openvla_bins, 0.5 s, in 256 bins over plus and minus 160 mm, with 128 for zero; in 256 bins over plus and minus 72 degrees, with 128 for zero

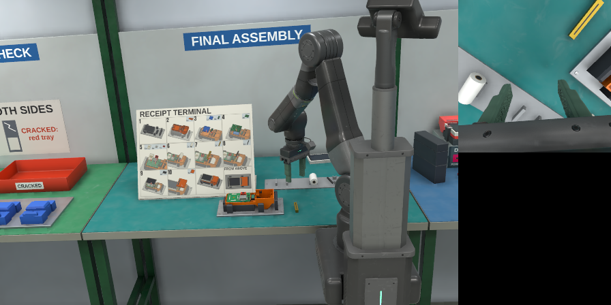R 248 88 1858, 7 93 36, -77 28 -58, 62. Base. Camera 840, -7 -93 -36

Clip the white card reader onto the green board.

217 114 156 124 88 113 144 128 128 128
